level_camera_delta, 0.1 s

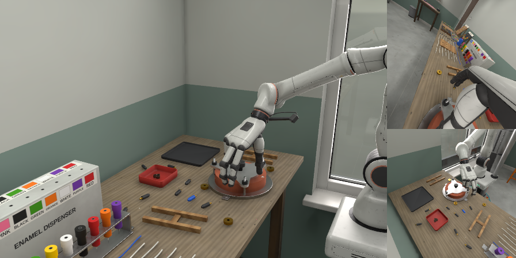R 167 559 1132, -4 100 -5, -77 -6 -64, 134, tips 22 -11 176, 34 142 178, 9 145 178, -14 57 94, -30 55 85. Base. Camera 648, 0 33 95, 100 1 0

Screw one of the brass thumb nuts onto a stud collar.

R500485498500500500477t500513500i500487500m500487500r500500499l500500500 B500500500
